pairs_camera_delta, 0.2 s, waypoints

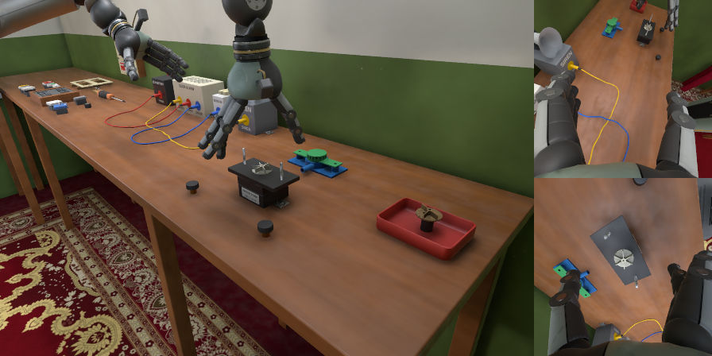R -12 -63 638, 8 88 46, -95 20 -23, 126, tips 0 -75 145, 23 99 132, 0 74 147, -23 101 131. L -276 -268 899, 66 72 -20, -56 30 -77, 126, tips 0 76 145, 23 -74 147, 0 -74 147, -23 -74 147. Base. Camera 335, -5 -90 -44

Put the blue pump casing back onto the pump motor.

R: position x=+10 y=-5 z=+9 rotation rx=-0.3 ry=-0.1 rz=+0.2 grip=-1 thumb thumb_x=+0 thumb_y=+4 thumb_z=+0 index index_x=+0 index_y=+4 index_z=-4 middle middle_x=+0 middle_y=-4 middle_z=+0 ring ring_x=+0 ring_y=+1 ring_z=-1 | L: position x=+0 y=+0 z=+0 rotation rx=+0.1 ry=+0.0 rz=+0.0 | base forward=+0 left=+0 turn_left=+0.0
